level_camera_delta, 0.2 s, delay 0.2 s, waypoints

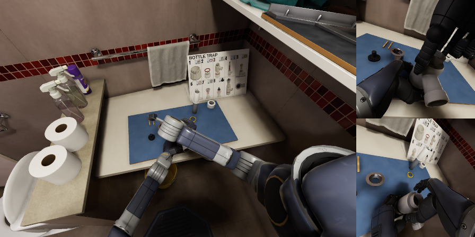R 22 588 361, 0 100 0, 52 0 86, 71, tips 15 4 124, 24 90 125, 7 90 125, -10 41 65, -21 39 59. L 23 681 362, 74 55 40, 48 0 -88, 52, tips 15 -12 124, 24 -78 125, 7 -80 125, -10 -43 56, -22 -42 51. Base. Head -14 52. Camera 1520, 0 79 61, 100 0 0

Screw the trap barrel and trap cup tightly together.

R500509499500500499494t500503500i500496500m500496500l500500500 L500500500500501500486t503463491i498520496m499519494r500500500l500500500 B500500500 E501500
